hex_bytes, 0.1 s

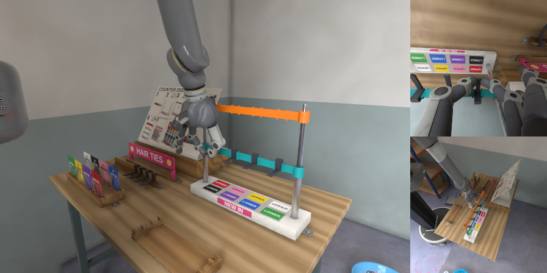R 3 218 661, 15 95 28, -75 -7 66, 5, tips 0 -15 175, 30 95 177, 0 13 178, -30 98 175. Base. Camera 375, 0 25 97, 100 1 0

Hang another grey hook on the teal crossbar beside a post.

807802819800800800FFF800800800800800800800800800800800800800800800
